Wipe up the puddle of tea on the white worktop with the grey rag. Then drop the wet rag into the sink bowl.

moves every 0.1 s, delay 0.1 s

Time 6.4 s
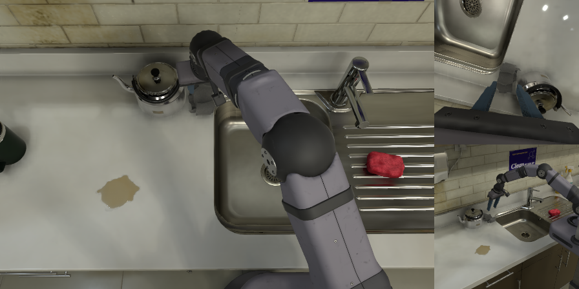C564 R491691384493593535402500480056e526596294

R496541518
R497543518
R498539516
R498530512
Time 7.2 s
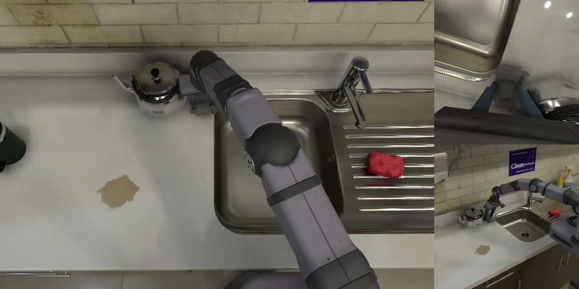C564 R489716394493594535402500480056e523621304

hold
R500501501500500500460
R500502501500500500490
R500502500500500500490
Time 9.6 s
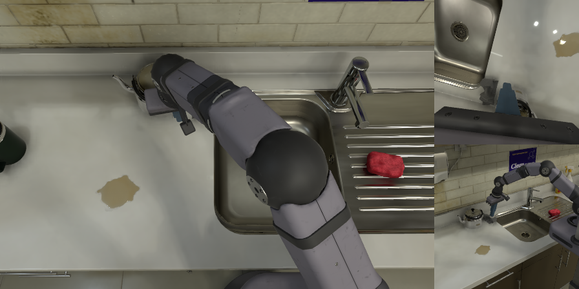C564 R474689357495597523402500480000e520588284

R460503461491500499500
R460503462491500499500
R460502463492499499500
R461502463492499499500
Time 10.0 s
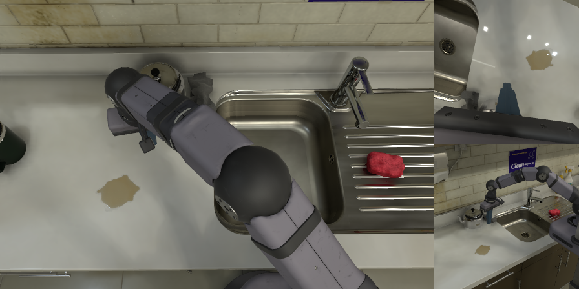C564 R459690342498599512402500481000e511594281

R464502465492500499500
R473502473494500499500
R481501482496500500500
R490500491498500500500
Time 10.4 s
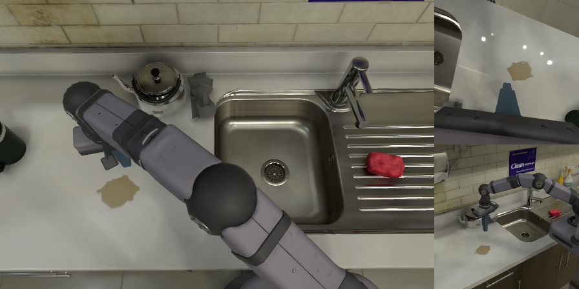C564 R443691327500600502402500480000e502601279

hold
hold
hold
hold
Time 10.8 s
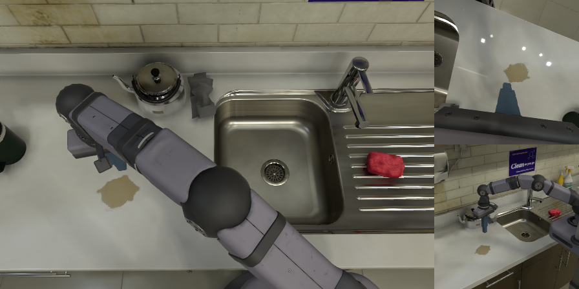C564 R442690326500600500402500480000e500603278

R507500506501500501507
R515500514502500501511
R526499523504500501500
R534500529506500501508
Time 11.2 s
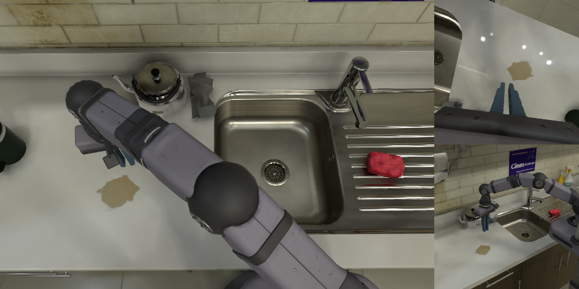C564 R446691330499600503402500480011e502601279

R538499534507500501500
R540499536507500501509
R541499536507500501500
R541499536508500501510
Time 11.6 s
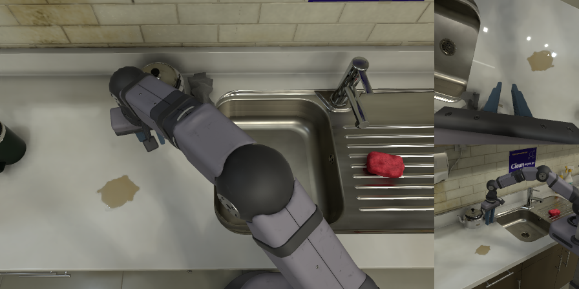C564 R462690345497599512402499480028e511593282

R539499537508500501500
R538500538508501501508
R535501542508501501500
R531502544508500501507
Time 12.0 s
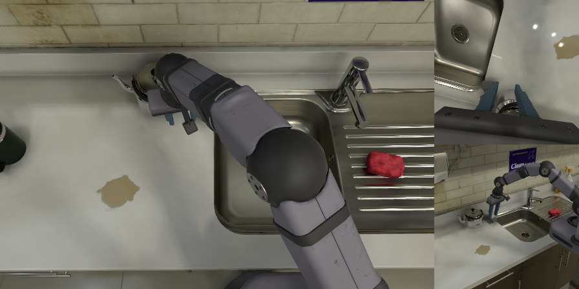C564 R479690361495597524402500480046e520589285

R525503545507500501500
R519505544506500501503
R512504536505500501500
R508503525504500500500
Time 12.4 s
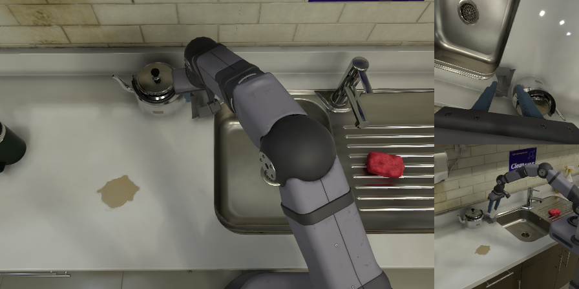C564 R489692380493594532402499480056e525594292

R504501512
R501500504
hold
hold
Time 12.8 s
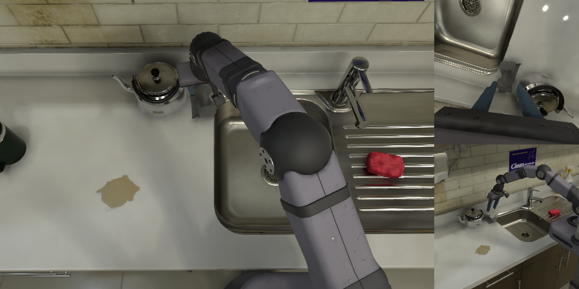C564 R491692385493594535402500480056e526598295

R499507502
R498515505500500500503
R497526509
R497532512
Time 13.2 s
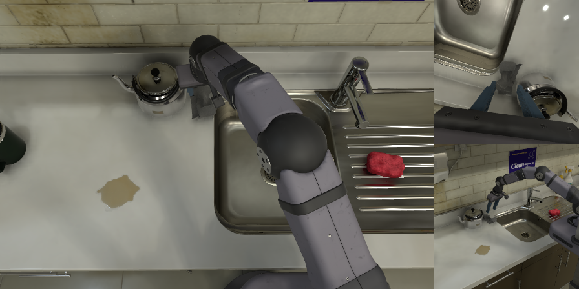C564 R490697386493594535402500480059e525600296

R497535513
R497534513
R498528511
R499520508
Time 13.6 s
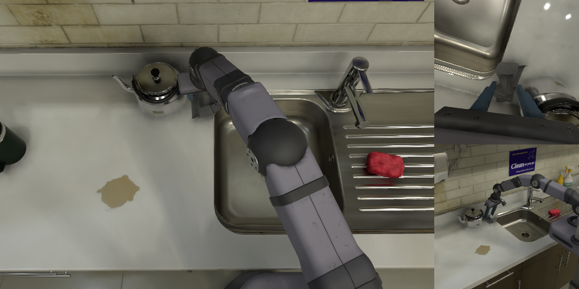C564 R489712391493594534402500480059e523614302

R499514506
R499511505
R499507503
R500505500500500500497
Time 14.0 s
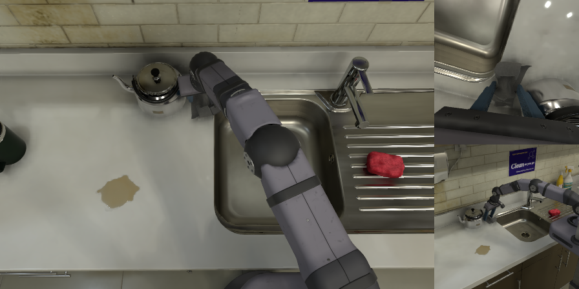C564 R488717394493593535402500480059e522622304

hold
hold
hold
R502504499500500499490
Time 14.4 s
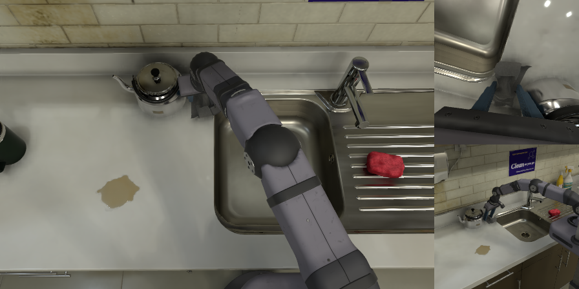C564 R488717394492593535402499480056e523622304

R501504499500500499490
R501505499500500499490
R502505499499500499490
R502505499499500499490
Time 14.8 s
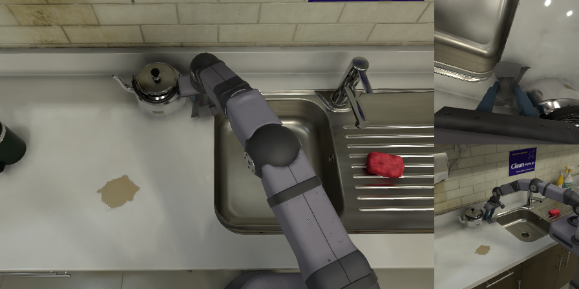C564 R488717394492593536402499480037e523621304

R502505499499500499490
R501505499500500499490
R501505499500500499490
R502505499499500499490
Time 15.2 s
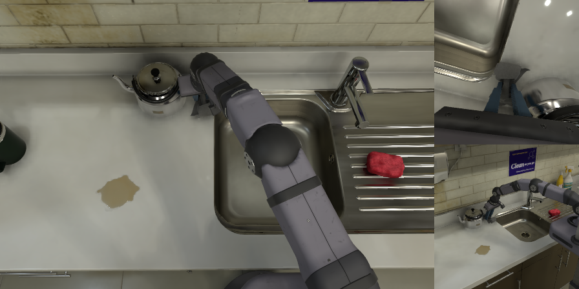C564 R488717394492593536402499480017e523621304

R502505499499500499491
R502505499499500499492
hold
R502505498499500499495
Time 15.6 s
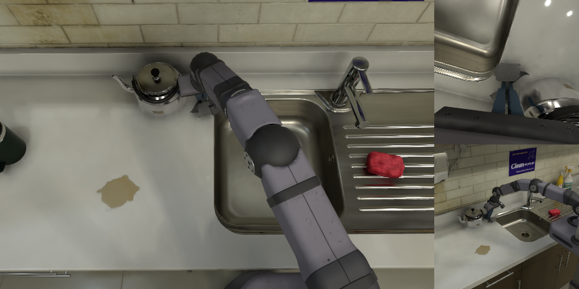C564 R488717394492593536402499480007e523622304

hold
hold
hold
hold
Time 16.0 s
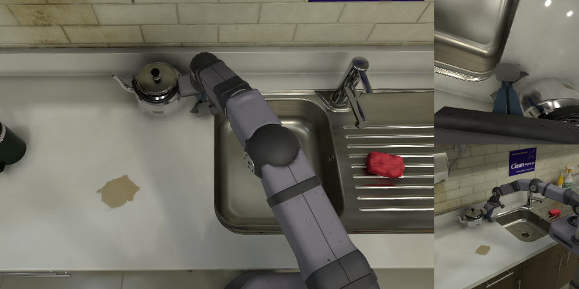C564 R488716394492593536402500480005e523622304

hold
hold
hold
R502497496
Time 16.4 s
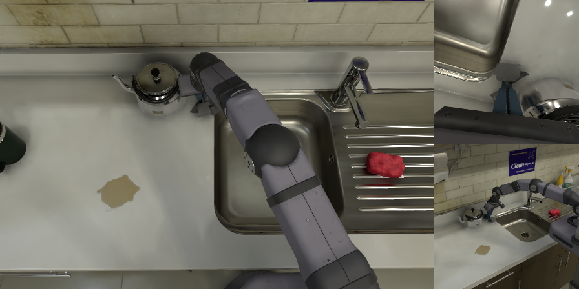C564 R488716394492593536402500480005e523622304

R502489492
R502480490
R503475486
R503470481
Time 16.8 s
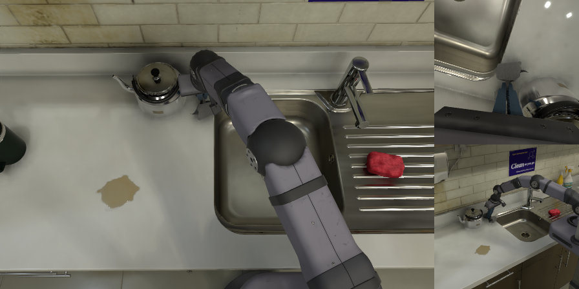C564 R489711391493593535402500480004e523615302

R503466476
R502464472
R499465469
R491471465497500499500
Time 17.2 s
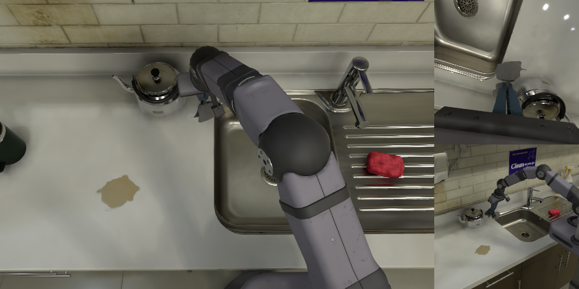C564 R490696380492593536402500480004e525597294

R481478462495500499500
R471489461493500498500
R465497461491500498500
R462502462491500498500
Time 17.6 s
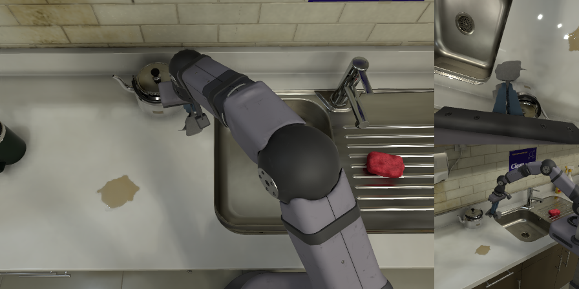C564 R481688364495596529402500480004e523588285

R461503463491500499500
R461502463491500499500
R461502463492500499500
R461502463492500499500
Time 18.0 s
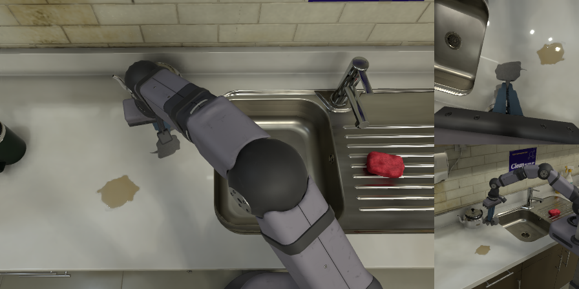C564 R466689350497598518402500481004e515591282

R461503463492499499500
R462502465492499499500
R465502467492500499500
R473501474494500499500
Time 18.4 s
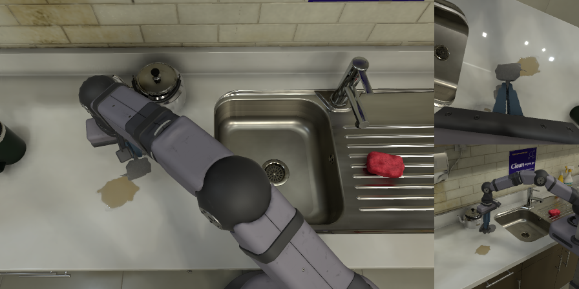C564 R448690332499600505402500480004e505598280

R482501483496500500500
R491501492
hold
R500500500
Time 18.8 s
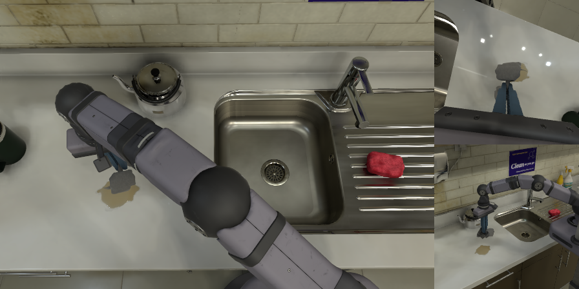C564 R441690326500600500402500480004e500604279

hold
hold
hold
hold
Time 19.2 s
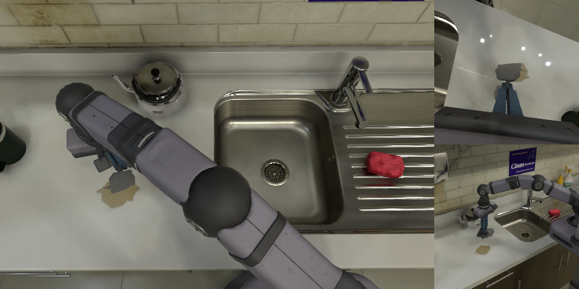C564 R441690326499600500402500480004e500603279

hold
hold
hold
hold
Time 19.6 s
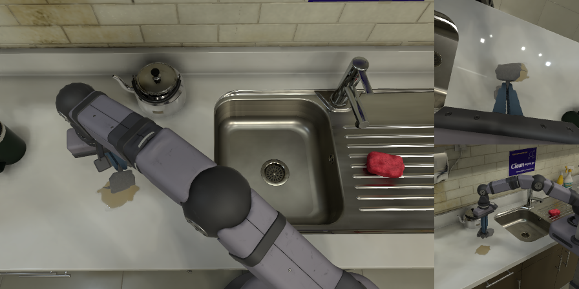C564 R441690326499600500402500480004e500603279

hold
hold
R499509498
R498521496
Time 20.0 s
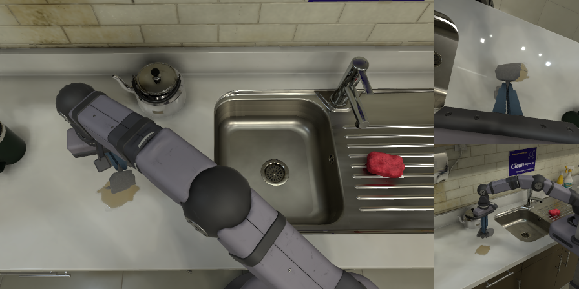C564 R441690326499600500402499480004e500603279

R496534493
R495541492
R496541491
R498534492500500500500
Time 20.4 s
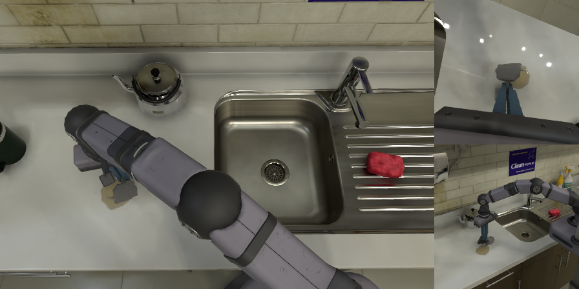C564 R440706322500600500402500480004e498608279

R502527489
R503520484
R497510477
R489503473
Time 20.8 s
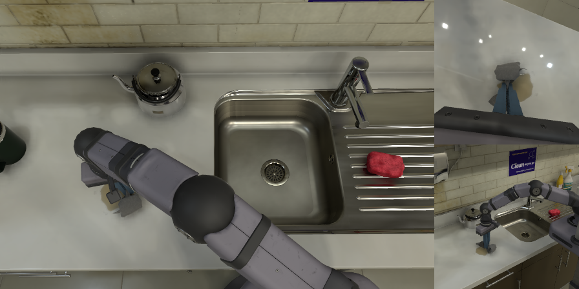C564 R440716317500600500402500480004e496610278

R479500478
R471500487
R466500498501500502500
R465500508502500505500
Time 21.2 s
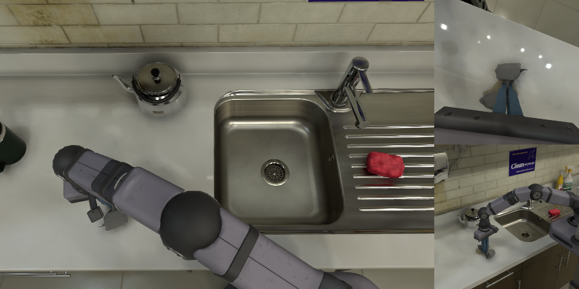C564 R430717309500600500402500480004e492613273

R471499520504500508500
R481500529505500509500
R498499533504500506500
R514500530502500501500
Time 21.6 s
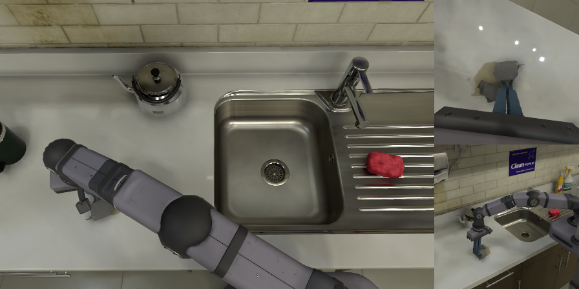C564 R420716318490599506402491480004e489623275

R527500523499500497500
R535501513496500494500
R538501502495500493500
R538500493496500493500
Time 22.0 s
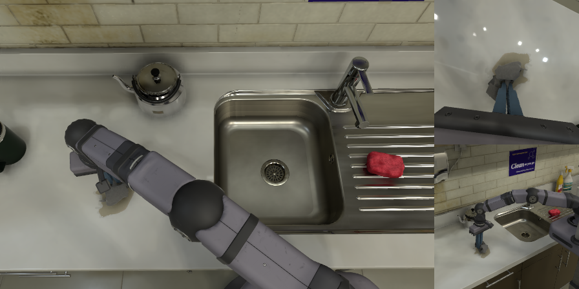C564 R432717326495600503402495480004e493622280

R534500482
R526500473499500498500
R511500467
R496501465
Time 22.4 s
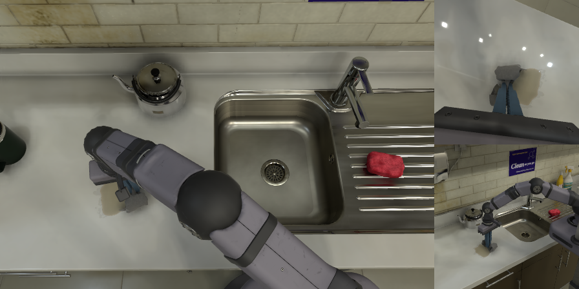C564 R445717318499600501402499480004e498608278

R481501469
R470500477
R462500487
R459500496500500502500
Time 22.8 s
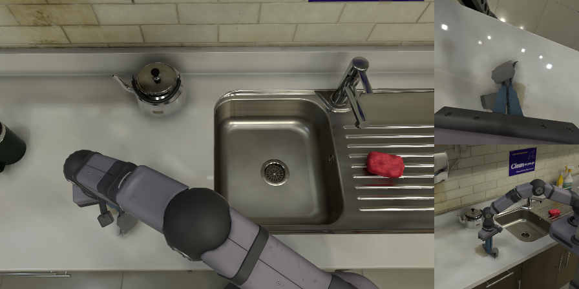C564 R435717306500600500402500480004e494606272

R459500507502500505500
R462499516504500507500
R475499527505500508500
R491499533504500507500
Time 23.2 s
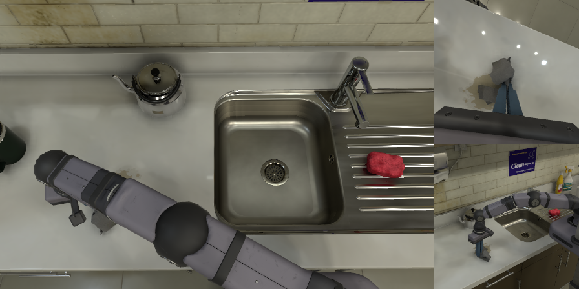C564 R419716310494600504402495480004e488622272

R514499526500500501500
R533500513497500494500
R539500496496500493500
R540501484496500493500
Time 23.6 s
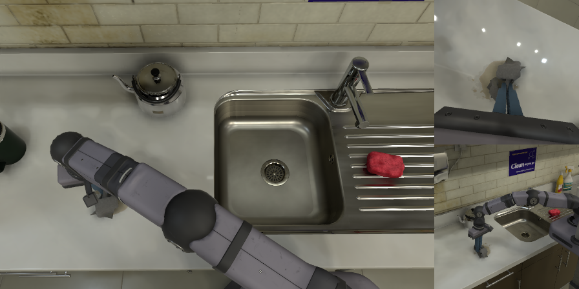C564 R427717318495600503402496480004e491622276

R541500487
R542500497
R532500514
R518501528
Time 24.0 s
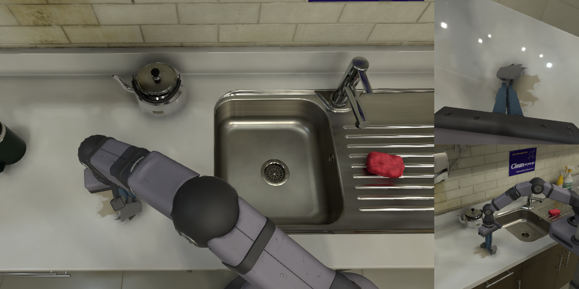C564 R444716315499600501402499480004e497606276

R497501531
R478501528501500501500
R465500520503500503500
R457499512506500507500
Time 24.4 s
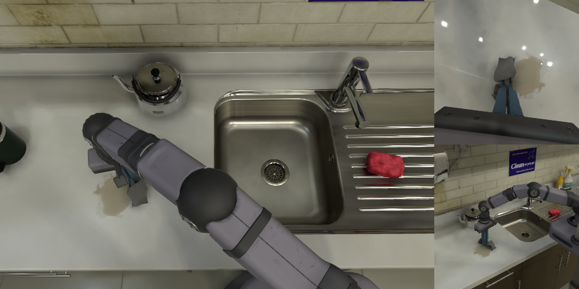C564 R440717328499600501402499480004e497615282

R454499502507500510500
R453498492507500510500
R458499481505500508500
R465499471502500506500
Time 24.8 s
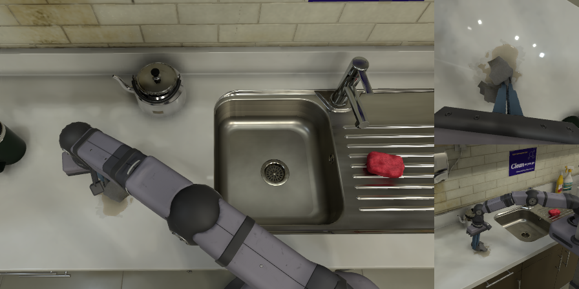C564 R421716327486599510403489479004e492625279

R481500464498500501500
R500500459495500494500
R519501461493500490500
R533501469493500489500
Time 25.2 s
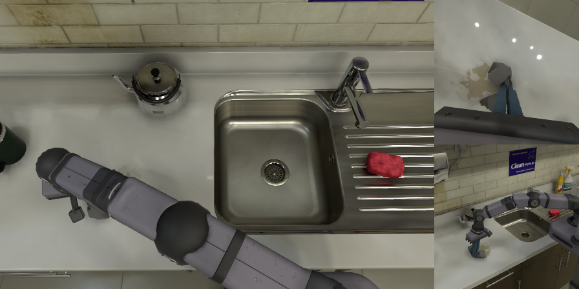C564 R416716311489599506402491480004e488623272

R542500481495500492500
R546501491497500495500
R547501503
R545501512499500498500
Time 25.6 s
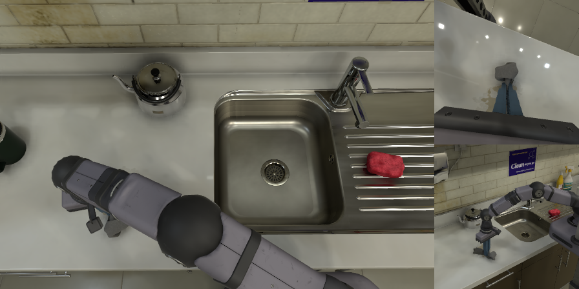C564 R434717304499600501402499480004e492609270

R537500523
R527500534
R509500540
R490501540
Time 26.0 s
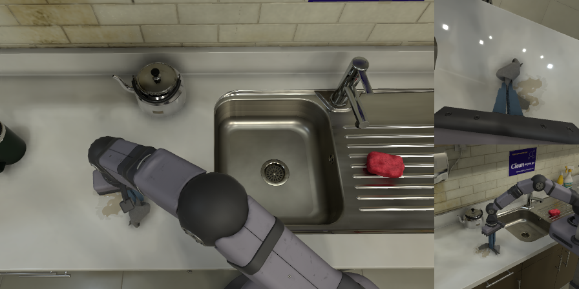C564 R448716315500600499402500480004e499602276

R475501532502500501500
R465500522503500503500
R459499512504500506500
R455499502506500509500
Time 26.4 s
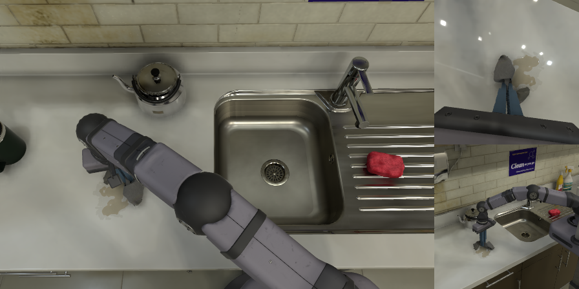C564 R436717328498600502402498480004e496618282

R454498491507500509500
R460498477504500507500
R473500467500500503500
R495500461496500496500
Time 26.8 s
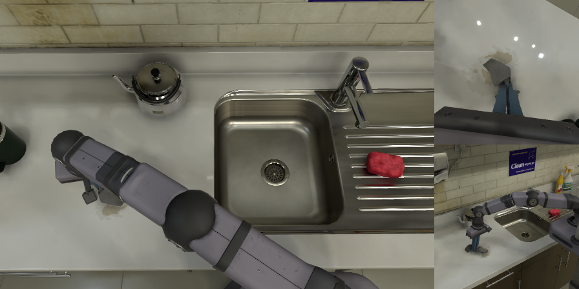C564 R419716321487599508403489480004e491624277

R516501463494500491500
R532501473494500491500
R541500486496500493500
R546500501
